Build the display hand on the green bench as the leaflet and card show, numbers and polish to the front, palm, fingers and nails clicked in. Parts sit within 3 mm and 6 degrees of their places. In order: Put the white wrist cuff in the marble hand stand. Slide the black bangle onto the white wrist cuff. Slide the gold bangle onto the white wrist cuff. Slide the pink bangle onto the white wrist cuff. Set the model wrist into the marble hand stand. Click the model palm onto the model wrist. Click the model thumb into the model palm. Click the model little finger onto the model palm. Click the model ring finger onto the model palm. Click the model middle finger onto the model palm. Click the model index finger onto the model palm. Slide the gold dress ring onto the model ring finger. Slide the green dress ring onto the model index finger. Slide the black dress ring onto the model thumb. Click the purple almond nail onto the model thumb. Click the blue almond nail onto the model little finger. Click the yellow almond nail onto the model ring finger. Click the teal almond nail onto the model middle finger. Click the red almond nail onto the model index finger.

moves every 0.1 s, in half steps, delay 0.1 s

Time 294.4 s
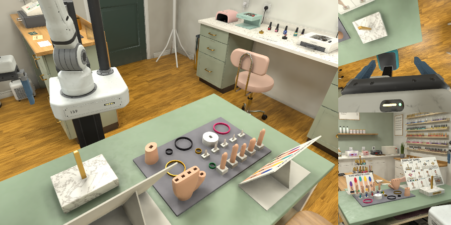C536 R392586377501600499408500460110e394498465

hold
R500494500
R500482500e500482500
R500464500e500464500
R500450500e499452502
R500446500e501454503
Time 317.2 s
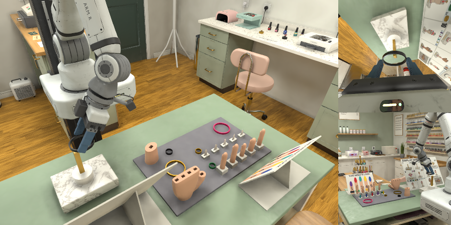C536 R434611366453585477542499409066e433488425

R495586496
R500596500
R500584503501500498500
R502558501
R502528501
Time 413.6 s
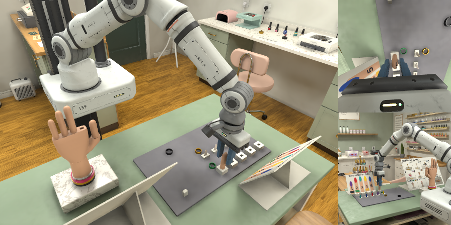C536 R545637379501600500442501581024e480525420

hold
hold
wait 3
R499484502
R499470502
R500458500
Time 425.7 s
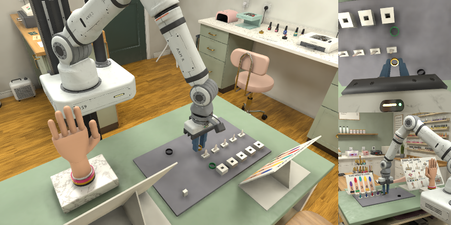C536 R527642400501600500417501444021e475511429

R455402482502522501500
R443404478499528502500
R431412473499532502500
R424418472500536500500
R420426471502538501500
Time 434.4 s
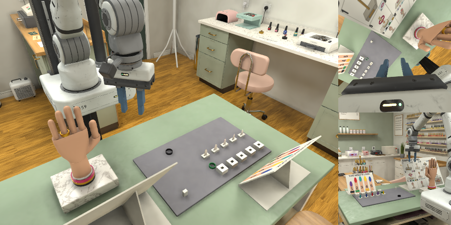C536 R481590373500600500401500515034e433484435

R578576516500462497500
R579576515498462499500
R579578515500462500500
R579578515501464498500
R579576515501464498500
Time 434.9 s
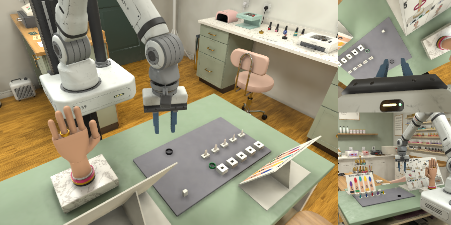C536 R500608377500600500401500484034e447492428

R579576515498462499500
R579576515498462499500
R578578513500462500500
R578576513501462498500
R578576513501462498500
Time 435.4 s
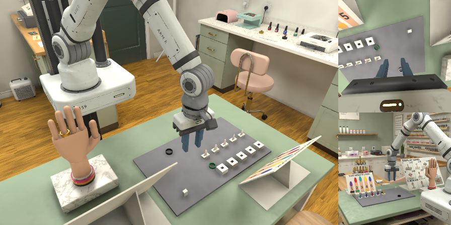C536 R522630381500600500414500449034e469510421

R574570515498466499500
R558558512498472499500
R540540508500480497500
R520520501501490498500
R507506501
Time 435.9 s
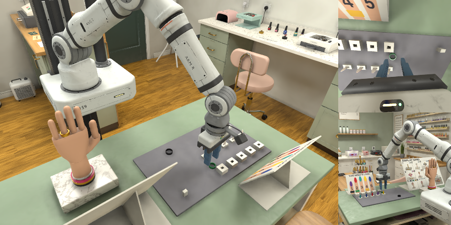C536 R537645383501600500429501429034e480523420

hold
hold
hold
hold
R500516500
R500532500
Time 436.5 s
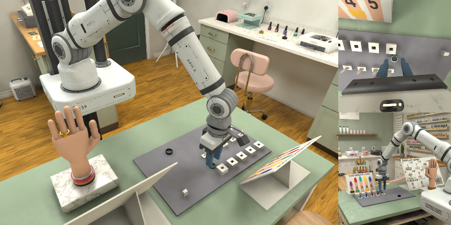C536 R538645383501600501430501429034e480523420

R500534500
R503520500
hold
R499502502
hold
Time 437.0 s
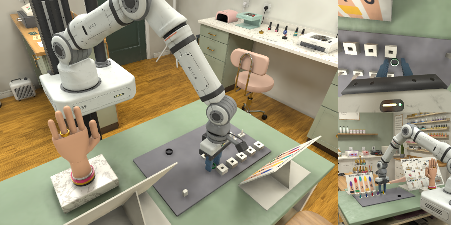C536 R538651384501600501429501429034e482527419

R500500500500500500466
hold
hold
hold
hold
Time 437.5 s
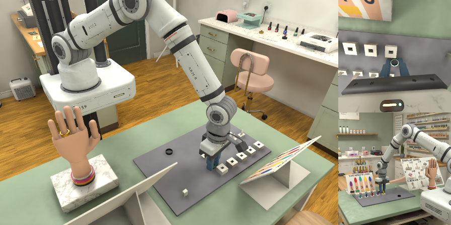C536 R538651384501600501429501429022e482527419

hold
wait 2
R497476500
R496452499
R486422498498506499500
R474406496500514500500
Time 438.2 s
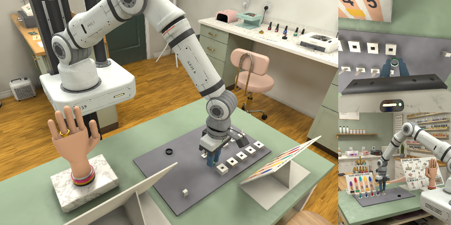C536 R537645383501600500429501429022e480524420

R457396495500522500500
R444400492502528501500
R434408491502534501500
R430414490502538501500
R424422491499540502500
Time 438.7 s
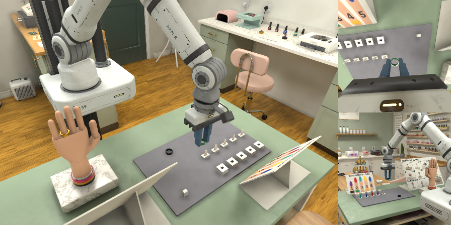C536 R522618381501600500413502451022e462503425

R424428491499540502500
R424436491502540501500
R424440488502540501500
R422442489500540500500
R424442491500538500500
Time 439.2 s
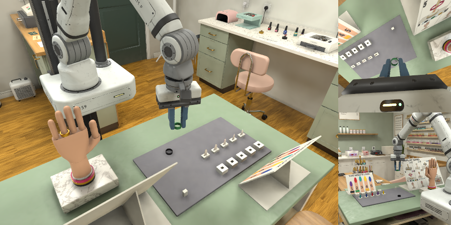C536 R503601379502600500401502485022e445490431

R424444491500538500500
R424446488502540501500
R422446489500540503500
R424446491500540503500
R424452491500540500500
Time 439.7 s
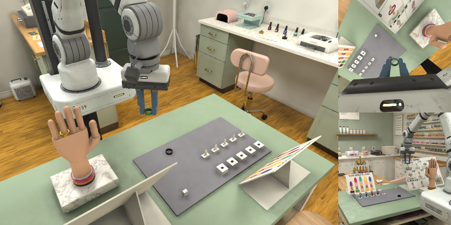C536 R485588376501600500401501516022e433484437

R424458491500540500500
R424466488500538500500
R424472491502538501500
R424480491502540501500
R422486489499540502500
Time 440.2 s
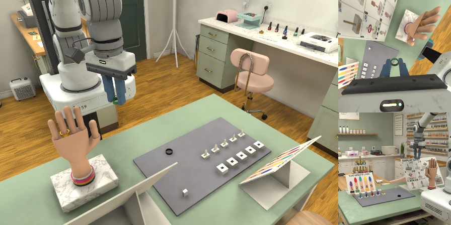C536 R463578373502600500415502553022e420479445

R422492489499540502500
R425496489500538500500
R430500490502536501500
R438502492500532503500
R457506495499524502500
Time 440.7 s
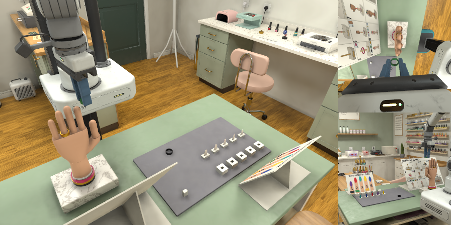C536 R445578371501600500437501578022e414478449

R476510498500514500500
hold
hold
R500500500
hold
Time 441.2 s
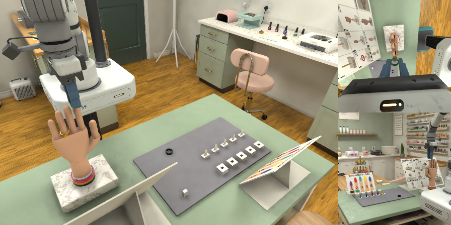C536 R442579370501600500442501581022e414478448

hold
hold
R500508500
R500516500
R500520500
R502520501
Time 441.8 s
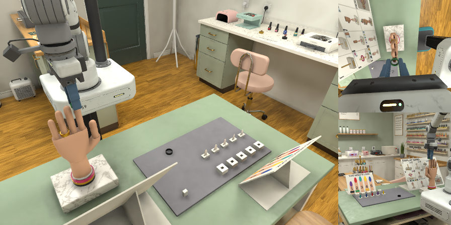C536 R441581370501600500442501581022e414478448

R502516501
R500510500
R500508500
R500506500
R500506500
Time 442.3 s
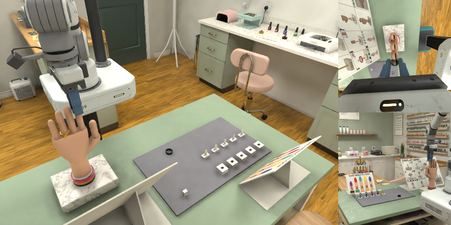C536 R442584370501600500442501581022e415478446

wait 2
R499500502
R499496502
hold
R500500500
R500506500
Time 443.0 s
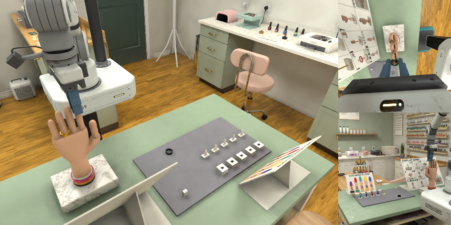C536 R441584371501600500442501581022e414478446

R500508500
hold
hold
hold
R500516500
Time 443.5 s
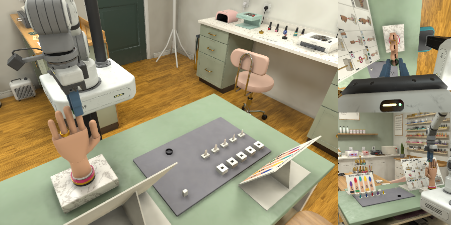C536 R441585371501600500442501581022e415478446

R500532500
R500544500
R500546500
R500540500
R502532501
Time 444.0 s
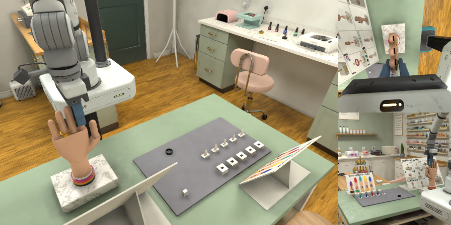C536 R441594371501600500442501581022e416479441

R500520500
R500512500
hold
hold
hold
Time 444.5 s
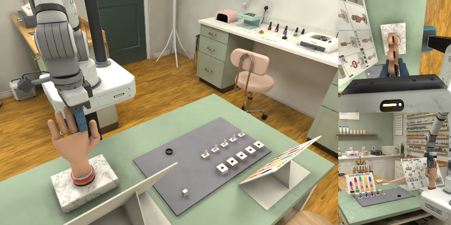C536 R442598370501600500442501581022e417480438

R499500502500500500510
hold
R500500500
hold
hold
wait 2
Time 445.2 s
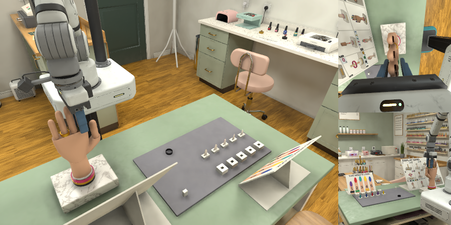C536 R442598371501600500442501581032e417480438

hold
R500478500
R500452500
R500420500
R500402500
R504408501
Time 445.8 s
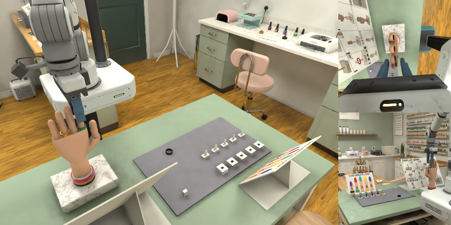C536 R442584371501600500442501581032e414478446

R510432506499500502504
R528480513498500506500
R549526523496500507500
R562562529495500509500
R565578531492500509500
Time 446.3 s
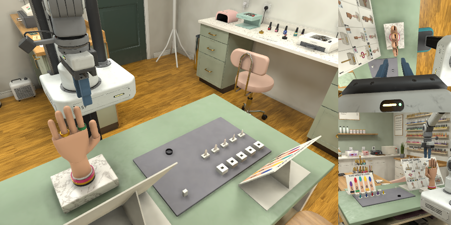C536 R450581375497600497442501581036e416478449

R565584534492500509500
R567584536494500508500
R568584534494500508500
R567584533494500508500
R565584534495500509500
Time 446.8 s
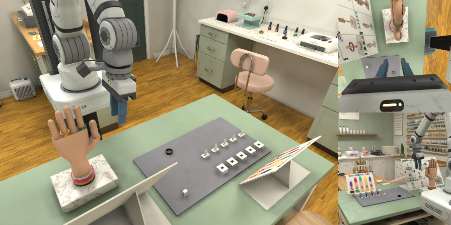C536 R468603383488599491442501582036e430482440

R565584534494500508500
R567584533494500508500
R567584533494500508500
R567584533494500508500
R567582533494500508500
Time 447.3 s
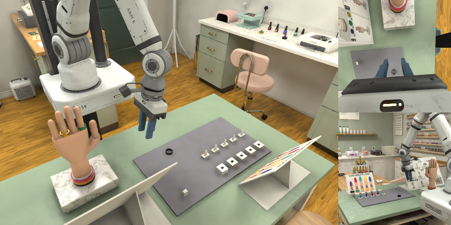C536 R485625392480597485442501582036e453493433

R565582534495500509500
R562578532495500509500
R549564526495498506500
R534544518495498503500
R518522510
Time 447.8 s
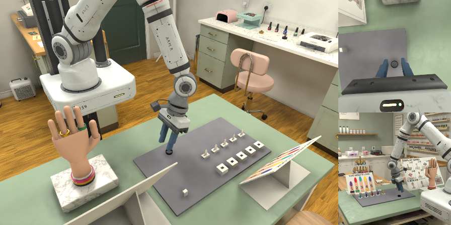C536 R499643399473594480442500581036e473508432

R506506502500500500500
hold
hold
hold
R500500500
hold
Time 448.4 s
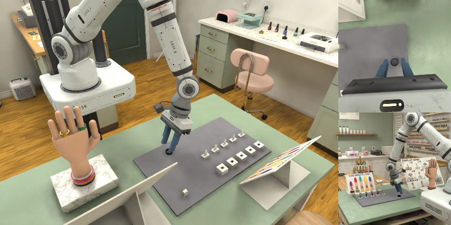C536 R500644399473594480442500581036e474509432

hold
R500512500
R500524497
R500528497
R501524498
R499518502
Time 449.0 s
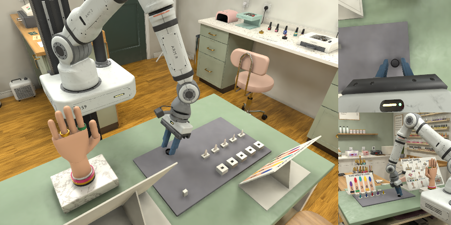C536 R500648399473594480442500581036e476511431

R500510500
R500504500
hold
R500500500500500500464
hold
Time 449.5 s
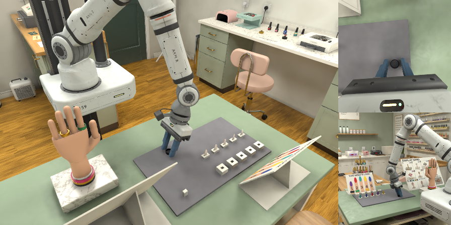C536 R500651399473594480442500581036e477513430

hold
hold
hold
hold
R500478500
R497456500
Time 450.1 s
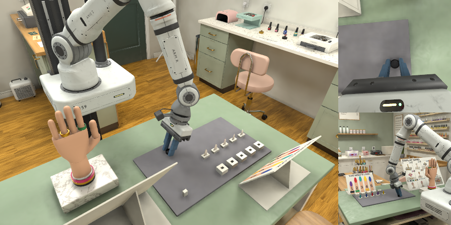C536 R500650399473594480442500581024e476512431

R491426498
R484410494
R475400486
R465400483
R453404478
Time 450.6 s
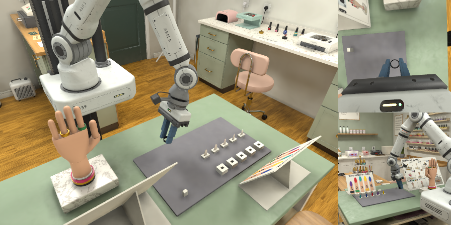C536 R496630397473594480442501581024e462497436

R447408476
R438416471499500502500
R433420467
R429424466
R429426466
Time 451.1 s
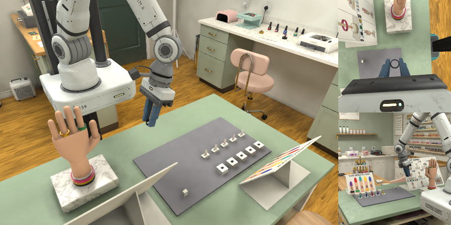C536 R481607390473594480442501581024e441485441

R425430465
R423434464
R417444461
R414456459
R414478459
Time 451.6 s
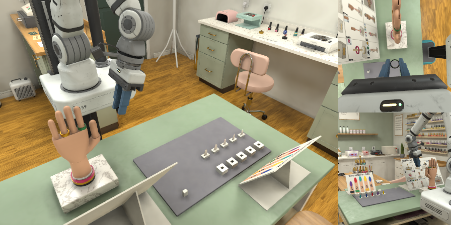C536 R463592382473594480442501581024e427480446

R423498464
R447516476
R473524488
R493518496
R500508500
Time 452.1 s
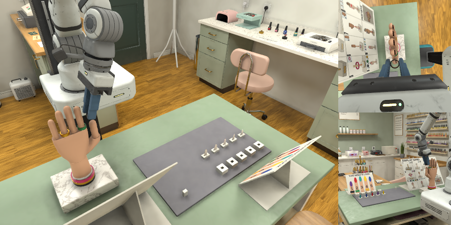C536 R446592374473594480442501581024e421479446

hold
R500500500
hold
hold
R500508500
R500516500
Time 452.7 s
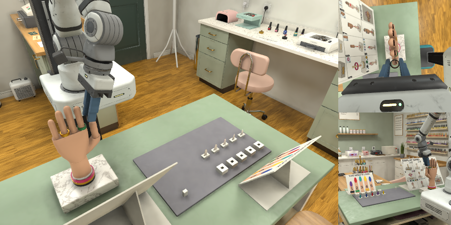C536 R446592374473594480442501581024e422479445

R498522499
R498520499501500498500
R500516500
R500510500
R500508500
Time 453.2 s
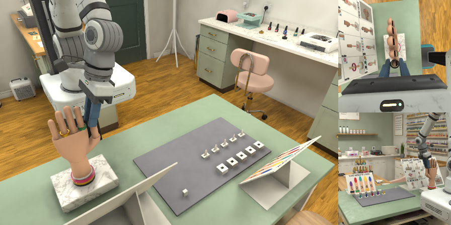C536 R446597374473594480442501581024e423480443

R500508500
hold
hold
hold
R500518500
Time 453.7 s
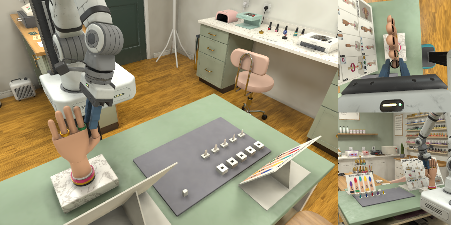C536 R446599374473594480442501581024e424480442

R500536500
R500544500
R502538501
R500526503
R499514502
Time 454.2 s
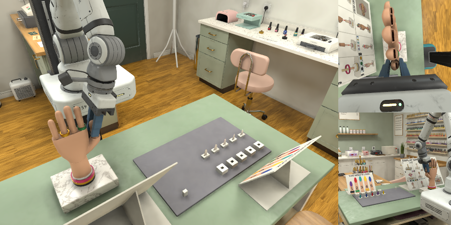C536 R446606374473594480442500581024e427482437

hold
hold
hold
R500500500500500500510
hold
hold
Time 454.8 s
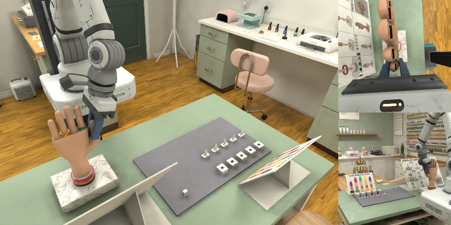C536 R446608374473594480442501581025e428483436

hold
hold
hold
R500478500
R500456500
R500432500
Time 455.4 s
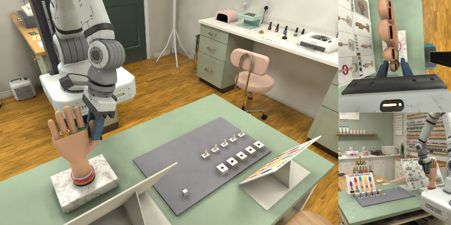C536 R446606374473594480442501581034e426481439

R503422500500500500479
R519436503
R538464511503500497500
R564502517504500495500
R584528521505500494500
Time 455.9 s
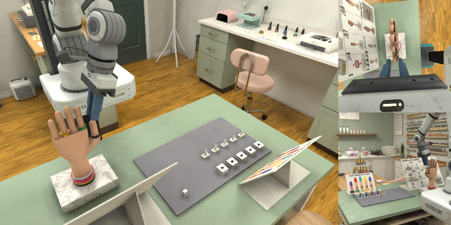C536 R451592376475595481442501581013e424479445

R593546526506500492500
R596550526506500492500
R595552528505500491500
R596552526505500491500
R595552528506500490500
